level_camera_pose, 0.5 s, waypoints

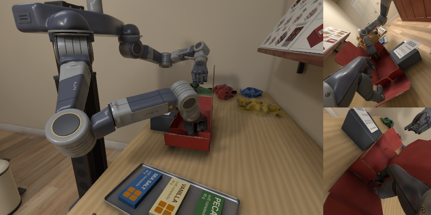R 123 347 591, 21 98 -6, 27 0 96, 0, tips 15 38 124, 24 50 124, 7 50 124, -10 43 56, -22 41 51. L 168 217 865, -1 98 -19, 28 19 94, 30, tips 16 -16 107, 16 -78 107, 6 -44 74, -10 -40 66, -21 -39 60. Base. Camera 378, 0 34 94, 100 1 0
R531587398521598494527500596000t500500500i500500500m500500500r500500500l500500500 L542554466499598481528519594030t500500500i500500500m500500500r500500500l500500500 B500500500

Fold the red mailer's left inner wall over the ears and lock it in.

R531589398520598494527501596000t505535482i496489495m497486492r500500501l501500501 L543554471496599484528517595031r500500499
